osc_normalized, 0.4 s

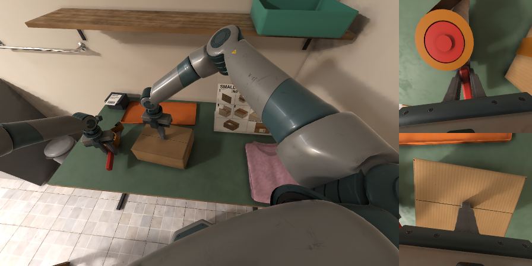R 634 -21 927, 0 0 -100, -57 -82 0, 0. L 691 271 847, -1 0 -100, -14 -99 0, 22. Base. Head -22 52. Camera 127 -27 1563, 57 -23 -79, -37 -93 0

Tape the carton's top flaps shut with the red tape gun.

[0.000, 0.000, 0.000, 0.000, 0.000, 0.000, 1.00, -0.033, -0.043, 0.393, -0.190, 0.039, 0.096, 1.00, 0.000, 0.000, 0.000, 0.000, 0.000]
